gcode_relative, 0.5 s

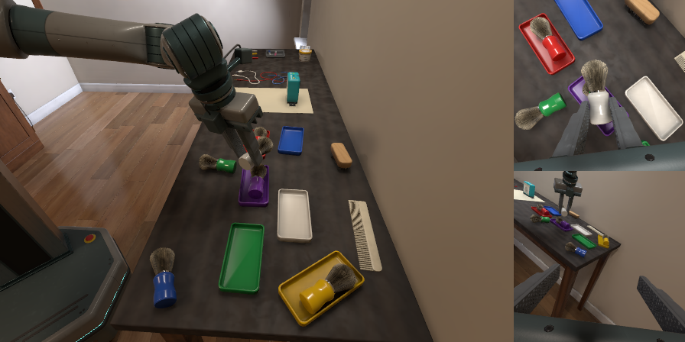R 640 -16 194, 31 90 -31, 94 -25 23, 128. L 587 614 99, 4 36 -93, 96 24 13, 32. Camera 938 327 439, -57 50 -65, 66 75 -1

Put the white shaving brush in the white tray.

T1 G91 G1 X0.0 Y0.2 Z0.0
T2 G91 G1 X95.2 Y-8.4 Z-11.6 A0.6 B-3.6 C19.1 S0.5
